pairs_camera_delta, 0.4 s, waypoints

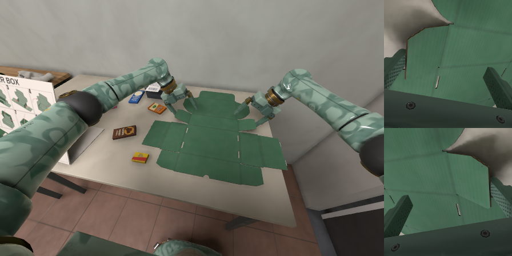R 250 -44 585, -47 52 71, 86 45 24, 110. L -33 -87 624, 47 66 59, 86 -19 -47, 110. Base. Head 12 48. Camera 467, 0 -67 -74

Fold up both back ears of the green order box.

R: position x=-33 y=-20 z=-13 rotation rx=+0.9 ry=-2.9 rz=+2.6 grip=-30 | L: position x=+33 y=-11 z=-22 rotation rx=-1.2 ry=+2.8 rz=-2.6 grip=-31 | base forward=+0 left=+0 turn_left=+0.0
